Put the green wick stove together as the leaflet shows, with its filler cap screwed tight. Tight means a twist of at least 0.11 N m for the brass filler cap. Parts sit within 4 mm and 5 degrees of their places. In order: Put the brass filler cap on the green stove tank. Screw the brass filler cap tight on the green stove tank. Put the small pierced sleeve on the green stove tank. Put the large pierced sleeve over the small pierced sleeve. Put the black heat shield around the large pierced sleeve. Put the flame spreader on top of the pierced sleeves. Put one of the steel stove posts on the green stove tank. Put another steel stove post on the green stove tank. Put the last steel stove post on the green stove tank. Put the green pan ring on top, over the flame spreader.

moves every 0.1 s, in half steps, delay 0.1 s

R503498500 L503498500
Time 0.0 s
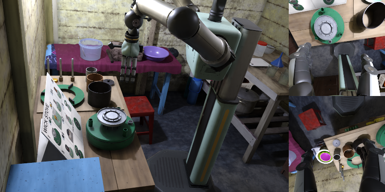C531 R502624615501600501503501400126t500425645i523574647m500574647r477574647e542547675 L501630511501600500496500600126t500576645i523426647m500426647r477426647e540551450

B500500503
B501499512
B503498524
B504497536
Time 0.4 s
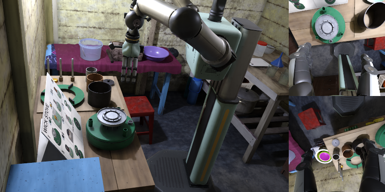C531 R499624612501600500507500400126t500425645i523574647m500574647r477574647e538547673 L502630507501600500492500600126t500576645i523426647m500426647r477426647e544551448

B505497546
B505497556
B506496564
B507495570
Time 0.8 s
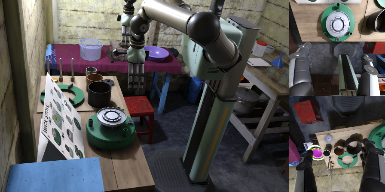C531 R490624594501600501523500403126t500425645i523574647m500574647r477574647e518547661 L510630492501600500476500597126t500576645i523426647m500426647r477426647e561551440

B508495574
B508495576
B508495578
B508495576
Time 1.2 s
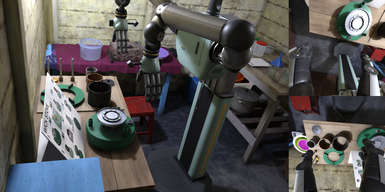C531 R482624567501600501545500411126t500425645i523574647m500574647r477574647e494547639 L525630472501600500454500589126t500576645i523426647m500426647r477426647e587551434

B508496571
B507496567
B506496560
B505496552
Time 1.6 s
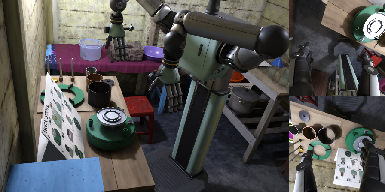C531 R481624543500600501562501422126t500425645i523574647m500574647r477574647e478547616 L542630458501600501437500578126t500576645i523426647m500426647r477426647e610551433

B504497542
B503498531
B502499518
B501499507
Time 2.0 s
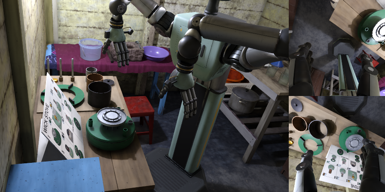C531 R482624531500600501569501428126t500425645i523574647m500574647r477574647e472547603 L551630453500600501430500571126t500576645i523426647m500426647r477426647e621551434

hold
hold
hold
hold
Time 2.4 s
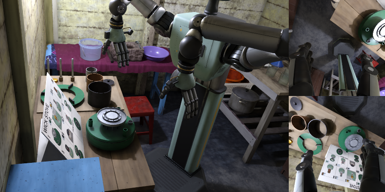C531 R482624531500600501570500428126t500425645i523574647m500574647r477574647e471547603 L551630453501600501430500571126t500576645i523426647m500426647r477426647e621551435

hold
Rt500498499i500503499m500503499r500503499
Rt500490494i500510495m500510495r500510495
Rt500480487i500520489m500520489r500520489
Rt500476482i500524484m500524484r500524484
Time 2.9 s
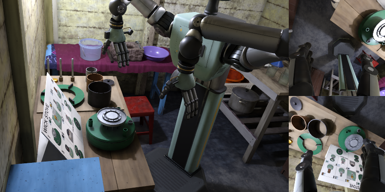C531 R482624531500600501570500428126t500421643i523579645m500579645r477579645e471547603 L551630453501600501430500571126t500576645i523426647m500426647r477426647e621551435

Rt500480484i500520486m500520486r500520486
hold
Ri500506495m500506495r500506495
hold
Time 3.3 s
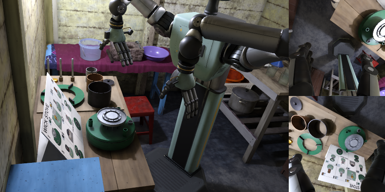C531 R482624531500600501570501428126t500400627i523601630m500601630r477601630e471547603 L551630453501600501430500571126t500576645i523426647m500426647r477426647e621551435

Rt500500499i500501499m500501499r500501499
R495504507t500504504i500496503m500496503r500496503
R484512512i500494504m500494504r500494504e504496512
R469524522500502500500t500504504e509492521
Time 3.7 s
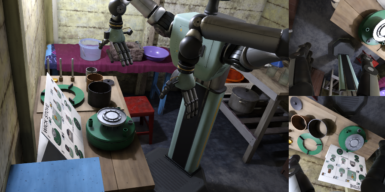C531 R480625532500600501570501428126t500401628i523599631m500599631r477599631e472547604 L551630453501600501430500571126t500576645i523426647m500426647r477426647e621551435

R459532529500504500500t500501501i500498501m500498501r500498501e508494527
R447542536498506501500t500507505i500497502m500497502r500497502e505500532
R435552544498506501500t500502502i500499501m500499501r500499501e494518535
R424560549498508501500t500504503i500498501m500498501r500498501e486538537
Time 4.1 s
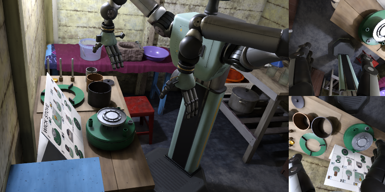C531 R469635539501600501567500426126t500405631i523596633m500596633r477596633e472547612 L551630453500600501430500571126t500576645i523426647m500426647r477426647e621551435

R417566556498510501500t500510507i500494504m500494504r500494504e478558540
R413568558498512501500t500501501i500501499m500501499r500501499
R415570557500514500500t500498498i500500499m500500499r500500499
R413572558498514501500
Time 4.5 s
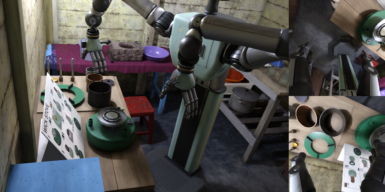C531 R450650551502600500560499420126t500408634i523594634m500594634r477594634e468560620 L551630453501600501430500571126t500576645i523426647m500426647r477426647e621551435

R415570557498512501500e486558524
R415570557498512501500t500498499i500501500m500501500r500501500e485560517
R415570554498514501500e486560511
R417570553498514501500e487556503
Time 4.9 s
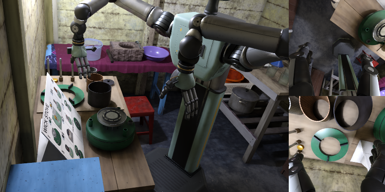C531 R431666563502600498552497415126t500404631i523594634m500594634r477594634e465573625 L551630453501600501430500571126t500576645i523426647m500426647r477426647e621551435

R417572556500512503500e488554497
R421568552500510503500e487552490
R431562544498508501500e488542484
R441556539498508501500e487536477
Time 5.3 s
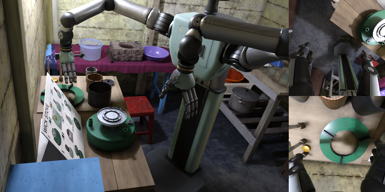C531 R413682575502600498545497411126t500404631i523595634m500595634r477595634e463584623 L551630453501600501430500571126t500576645i523426647m500426647r477426647e621551435

R449548532500506503500e488534471
R459542525500504503500e489532473
R468534520e490528477
R478526515500502503500
